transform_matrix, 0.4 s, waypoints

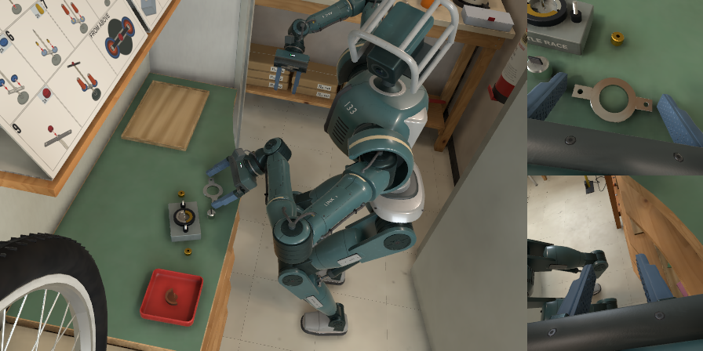R 291 -197 91, 9 81 -57, 99 -10 1, 50. L 460 214 15, 76 22 -61, 28 -96 0, 110. Base. Camera 361 1105 1009, -2 -70 -72, -99 -8 11
right matrix: 0.050 0.995 0.091 0.291 0.572 -0.103 0.814 -0.197 0.819 0.011 -0.574 0.091; gripper: 0.050
left matrix: 0.581 0.281 0.764 0.460 0.170 -0.960 0.224 0.214 0.796 0.000 -0.605 0.015; gripper: 0.110
base: 0.000 0.000 0.000

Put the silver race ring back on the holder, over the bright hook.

right matrix: 0.049 0.995 0.088 0.291 0.572 -0.100 0.814 -0.197 0.819 0.010 -0.574 0.091
left matrix: 0.580 0.282 0.764 0.461 0.170 -0.960 0.224 0.214 0.797 0.000 -0.604 0.015; gripper: 0.068
